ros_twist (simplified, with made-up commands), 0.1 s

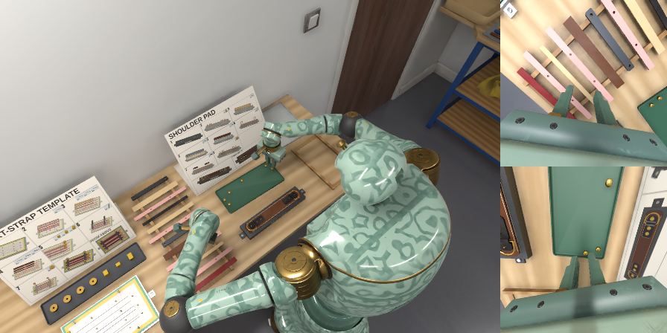R 523 -75 68, 0 -2 -100, 97 25 0, 18. L 398 352 98, 14 11 -98, 57 -82 -1, 38. Base. Camera -77 474 1277, 44 -32 -84, -62 -78 -3

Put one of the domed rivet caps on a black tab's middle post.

right_twist: {linear: {x: 0.026, y: -0.033, z: -0.058}, angular: {x: 0.09, y: 0.01, z: -0.91}}
right_gripper: {position: 0.018}
left_twist: {linear: {x: 0.000, y: 0.000, z: 0.000}, angular: {x: 0.00, y: 0.00, z: 0.00}}
left_gripper: {position: 0.038}
cmd_vel: {linear: {x: 0.000, y: 0.000}, angular: {z: 0.00}}
